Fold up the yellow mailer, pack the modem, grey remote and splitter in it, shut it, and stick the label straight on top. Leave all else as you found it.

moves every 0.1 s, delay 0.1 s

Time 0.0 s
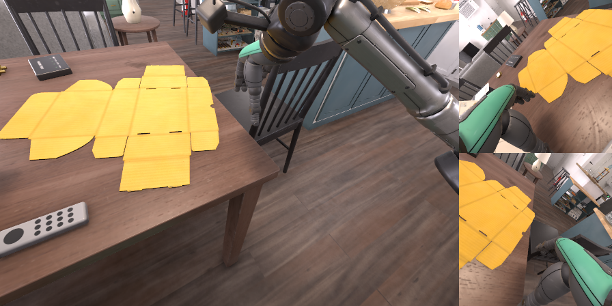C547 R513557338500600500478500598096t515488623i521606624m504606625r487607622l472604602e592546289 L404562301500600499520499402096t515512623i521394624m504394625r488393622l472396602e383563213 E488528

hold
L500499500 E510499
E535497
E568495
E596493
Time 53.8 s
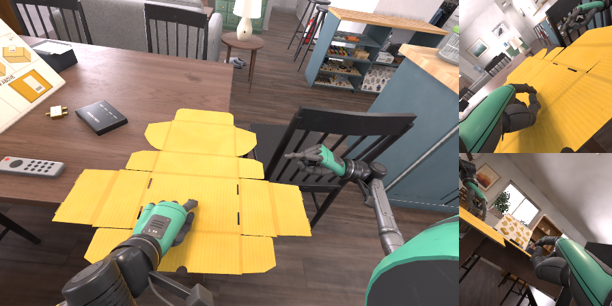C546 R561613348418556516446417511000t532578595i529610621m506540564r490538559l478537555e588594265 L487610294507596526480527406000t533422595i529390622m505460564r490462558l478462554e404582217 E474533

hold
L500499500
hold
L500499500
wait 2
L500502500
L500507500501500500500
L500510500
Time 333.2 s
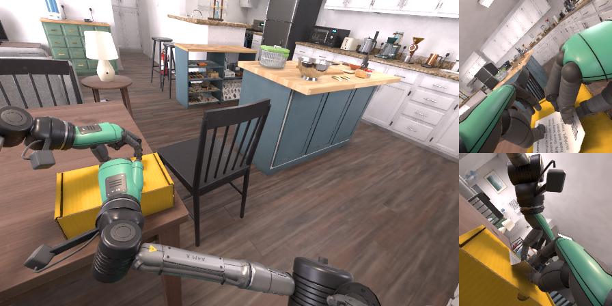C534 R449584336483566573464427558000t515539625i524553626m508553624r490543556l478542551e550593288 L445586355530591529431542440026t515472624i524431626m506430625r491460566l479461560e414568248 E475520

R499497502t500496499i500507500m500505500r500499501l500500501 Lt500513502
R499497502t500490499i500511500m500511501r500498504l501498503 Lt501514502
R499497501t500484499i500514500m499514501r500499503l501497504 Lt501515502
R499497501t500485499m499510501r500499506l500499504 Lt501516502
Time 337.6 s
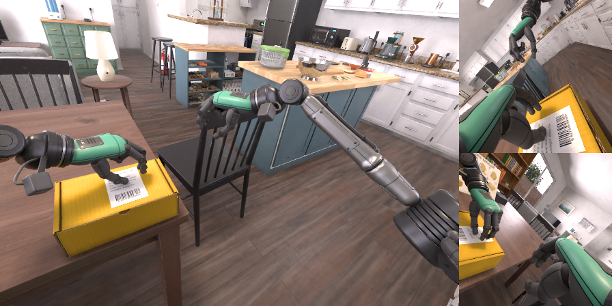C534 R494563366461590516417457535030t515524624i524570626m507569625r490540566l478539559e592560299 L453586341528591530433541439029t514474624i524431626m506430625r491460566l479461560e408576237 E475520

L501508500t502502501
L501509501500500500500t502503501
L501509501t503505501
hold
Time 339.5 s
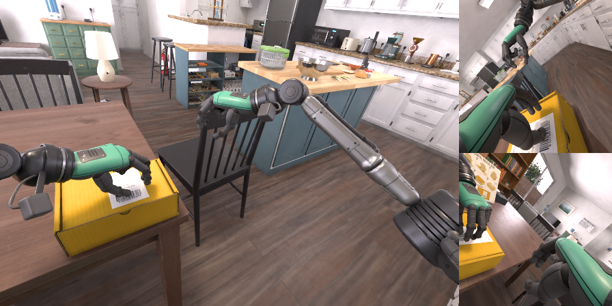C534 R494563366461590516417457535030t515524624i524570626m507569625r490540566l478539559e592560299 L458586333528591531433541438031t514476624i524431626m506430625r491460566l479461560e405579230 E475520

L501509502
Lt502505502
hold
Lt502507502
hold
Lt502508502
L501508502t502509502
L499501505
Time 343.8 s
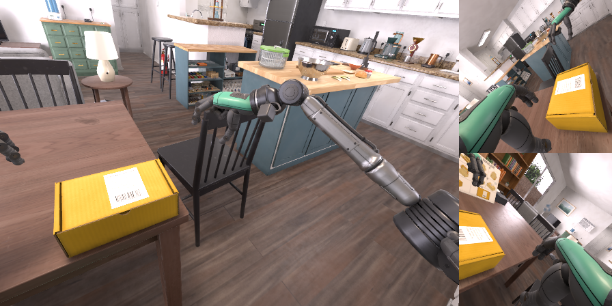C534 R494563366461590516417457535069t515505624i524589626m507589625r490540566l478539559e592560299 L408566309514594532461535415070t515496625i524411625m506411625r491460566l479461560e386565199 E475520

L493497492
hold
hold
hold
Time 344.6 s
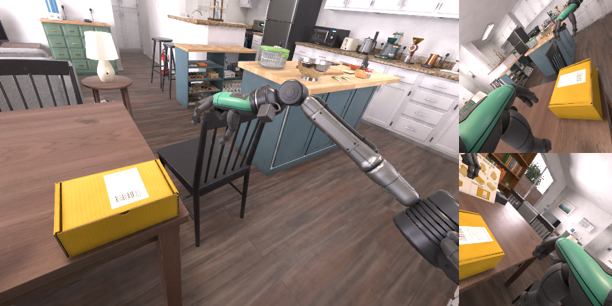C534 R494563366461590516417457535069t515505624i524589626m507589625r490540566l478539559e592560299 L403565304513594531465534413070t515496625i524411625m506411625r491460566l479461560e385562193 E475520

hold
hold
hold
hold
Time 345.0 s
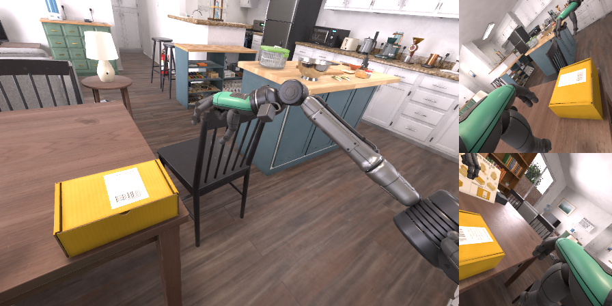C534 R494563366461590516417457535069t515505624i524589626m507589625r490540566l478539559e592560299 L403565304513594531466534412070t515496625i524411625m506411625r491460566l479461560e385562192 E475520

hold
hold
hold
hold
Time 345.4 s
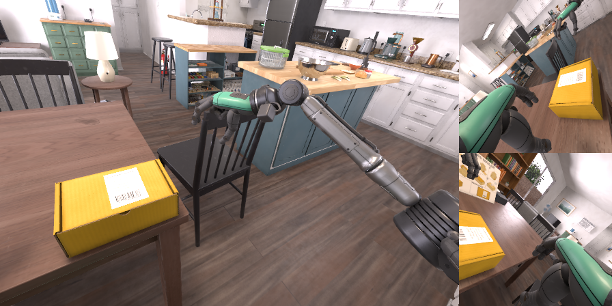C534 R494563366461590516417457535069t515505624i524589626m507589625r490540566l478539560e592560299 L403565304513594531466534412070t515496625i524411625m506411625r491460566l479461560e385562192 E475520

done
